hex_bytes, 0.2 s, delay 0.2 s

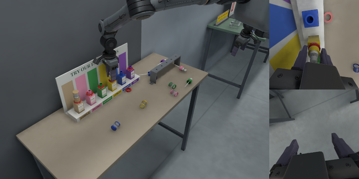R 696 678 1322, -2 98 20, 79 -11 61, 94. L -133 675 1012, 0 100 0, 55 0 -84, 37. Base. Camera 1611, 0 60 80, 100 0 0

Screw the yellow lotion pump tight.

8008008008008008000008028078038047FD3279B4800800800
